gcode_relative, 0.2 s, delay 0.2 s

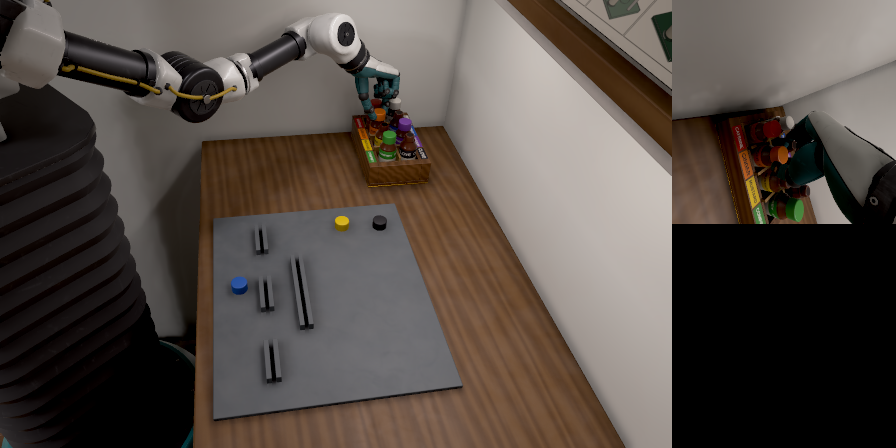R 689 -276 111, 0 -31 -95, 100 -3 0, 12, tips 15 28 124, 15 64 125, 7 45 62, -10 43 56, -22 42 51. Base. Camera -173 -906 735, 56 48 -67, 67 -74 3

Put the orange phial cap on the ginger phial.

G91 G1 X-0.2 Y0.3 Z2.9 A0.0 B0.0 C0.0 S14.3
M100 (thumb) -0.1 -8.4 1.1
M100 (index) -1.0 9.0 2.0
